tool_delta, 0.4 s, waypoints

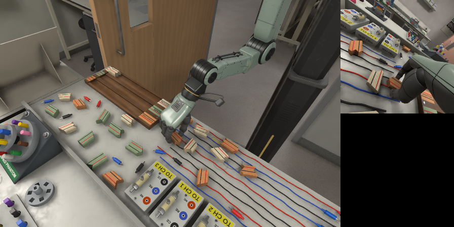R 40 614 475, 0 100 0, -79 0 -61, 18, tips 19 30 149, 20 82 151, 8 53 89, -13 49 80. Base. Camera 637, 2 72 70, 100 -3 0

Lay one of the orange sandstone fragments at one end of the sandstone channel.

R500501489500500513483t501517496i502484495m500500494r500500494 B500500500
